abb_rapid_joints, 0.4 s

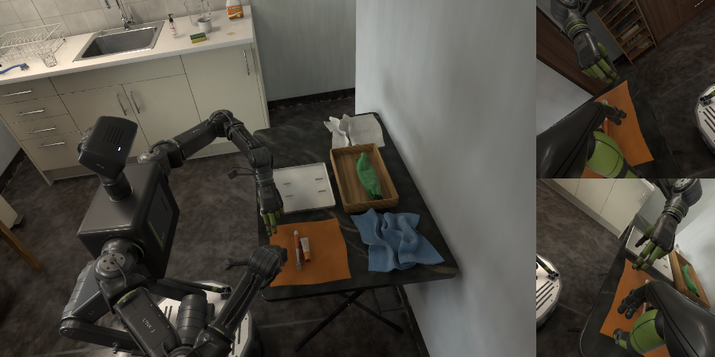R joints 75 51 -73 111 100 -65 -31, 415 -112 61, 1 0 -100, 7 100 0, 22, tips 15 28 124, 24 65 126, 6 65 125, -10 40 66, -21 39 59. L joints 83 52 -85 115 98 -57 -20, 408 100 58, 0 0 -100, -18 98 0, 96, tips 17 11 123, 23 -104 125, 6 -99 126, -10 -40 66, -22 -39 60. Torso joints 255. Base. Camera 546 -771 1029, -10 74 -66, 99 0 -15
T_ROB_R: MoveAbsJ [74.6,50.8,-72.8,110.7,100.5,-65.4,-30.7], vmax, fine, tool0;
T_ROB_R: g_MoveTo 21.8;
T_ROB_R: Set_thumb [15.1,28.3,124.4];
T_ROB_R: Set_index [24.0,65.2,125.8];
T_ROB_R: Set_middle [6.1,64.9,124.9];
T_ROB_R: Set_ring [-9.9,40.1,65.8];
T_ROB_R: Set_little [-21.3,38.8,59.5];
T_ROB_L: MoveAbsJ [83.4,51.7,-84.7,114.7,98.4,-56.7,-20.4], vmax, fine, tool0;
T_ROB_L: g_MoveTo 96.0;
T_ROB_L: Set_thumb [16.6,11.3,123.4];
T_ROB_L: Set_index [23.3,-104.2,124.8];
T_ROB_L: Set_middle [5.8,-98.5,126.3];
T_ROB_L: Set_ring [-10.0,-39.8,65.7];
T_ROB_L: Set_little [-21.6,-38.8,59.7];
Set_torso [255.4];
Set_base [0.0,0.0,0.0];

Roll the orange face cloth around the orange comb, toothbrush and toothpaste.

T_ROB_R: MoveAbsJ [74.5,50.7,-72.8,110.5,100.4,-65.4,-30.9], vmax, fine, tool0;
T_ROB_R: g_MoveTo 22.3;
T_ROB_R: Set_thumb [15.1,28.3,124.7];
T_ROB_R: Set_index [23.8,64.8,125.5];
T_ROB_R: Set_middle [6.1,65.1,124.9];
T_ROB_R: Set_ring [-9.9,39.9,66.4];
T_ROB_R: Set_little [-21.1,38.9,60.0];
T_ROB_L: MoveAbsJ [83.3,51.8,-84.7,114.7,98.4,-56.7,-20.6], vmax, fine, tool0;
T_ROB_L: g_MoveTo 88.9;
T_ROB_L: Set_thumb [14.6,-1.2,124.1];
T_ROB_L: Set_index [24.0,-94.6,125.4];
T_ROB_L: Set_middle [6.3,-92.9,125.5];
T_ROB_L: Set_ring [-10.0,-40.3,65.6];
T_ROB_L: Set_little [-21.1,-39.0,59.1];
